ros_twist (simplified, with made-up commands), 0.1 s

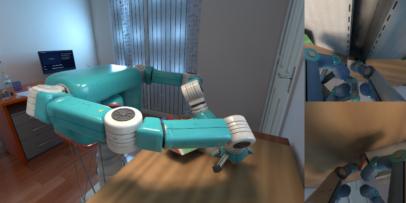R 623 19 830, 0 60 -80, -39 74 55, 6, tips 0 0 123, 20 0 91, 0 19 91, -19 0 91. L 554 34 860, 47 -12 -88, -61 67 -42, 5, tips 0 -2 122, 20 0 91, 0 -20 91, -19 0 91. Base. Camera 615 -522 1220, -48 81 -34, 87 50 -3

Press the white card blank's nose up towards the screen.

right_twist: {linear: {x: 0.013, y: -0.006, z: -0.012}, angular: {x: 0.00, y: 0.00, z: 0.00}}
right_gripper: {position: 0.006}
right_thumb: {thumb_x: 0.000, thumb_y: 0.000, thumb_z: 0.000}
right_index: {index_x: 0.000, index_y: 0.000, index_z: 0.000}
right_middle: {middle_x: 0.000, middle_y: 0.000, middle_z: 0.000}
right_ring: {ring_x: 0.000, ring_y: 0.000, ring_z: 0.000}
left_twist: {linear: {x: 0.000, y: 0.000, z: 0.000}, angular: {x: 0.00, y: 0.00, z: 0.00}}
left_gripper: {position: 0.014}
left_thumb: {thumb_x: 0.000, thumb_y: 0.010, thumb_z: 0.006}
left_index: {index_x: 0.000, index_y: 0.000, index_z: 0.000}
left_middle: {middle_x: 0.000, middle_y: 0.000, middle_z: 0.000}
left_ring: {ring_x: 0.000, ring_y: 0.000, ring_z: 0.000}
cmd_vel: {linear: {x: 0.000, y: 0.000}, angular: {z: 0.00}}
